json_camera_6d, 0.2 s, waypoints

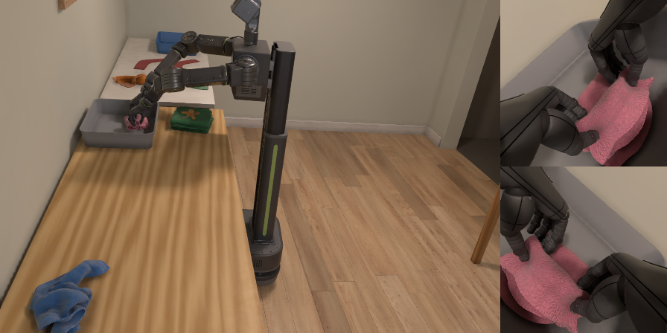R -576 -260 2427, -1 94 34, -92 13 -37, 8, tips 12 28 105, 20 48 106, 3 49 106, -10 46 101, -23 43 92. L -554 -217 2348, -4 82 58, 99 12 -10, 12, tips 18 -31 104, 18 -55 106, 4 -55 105, -11 -50 102, -23 -50 91. Base. Camera 964, 10 -89 -46
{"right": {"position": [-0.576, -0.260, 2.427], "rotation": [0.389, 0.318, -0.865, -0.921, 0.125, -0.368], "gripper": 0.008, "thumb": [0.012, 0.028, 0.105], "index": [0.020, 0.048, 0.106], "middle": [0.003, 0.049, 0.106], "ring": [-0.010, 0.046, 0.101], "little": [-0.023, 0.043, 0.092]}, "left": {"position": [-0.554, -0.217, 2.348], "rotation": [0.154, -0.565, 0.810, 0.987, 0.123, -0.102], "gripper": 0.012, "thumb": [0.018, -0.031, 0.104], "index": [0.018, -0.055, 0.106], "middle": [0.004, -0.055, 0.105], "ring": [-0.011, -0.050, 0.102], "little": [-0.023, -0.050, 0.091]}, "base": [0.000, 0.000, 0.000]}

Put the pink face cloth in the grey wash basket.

{"right": {"position": [-0.581, -0.257, 2.426], "rotation": [0.388, 0.318, -0.865, -0.921, 0.127, -0.367], "gripper": 0.009, "thumb": [0.013, 0.028, 0.104], "index": [0.018, 0.051, 0.105], "middle": [0.004, 0.051, 0.105], "ring": [-0.011, 0.052, 0.102], "little": [-0.024, 0.051, 0.092]}, "left": {"position": [-0.559, -0.215, 2.349], "rotation": [0.155, -0.566, 0.810, 0.987, 0.122, -0.103], "gripper": 0.019, "thumb": [0.013, -0.024, 0.104], "index": [0.017, -0.056, 0.105], "middle": [0.004, -0.056, 0.105], "ring": [-0.011, -0.056, 0.102], "little": [-0.023, -0.057, 0.091]}, "base": [0.000, 0.000, 0.000]}
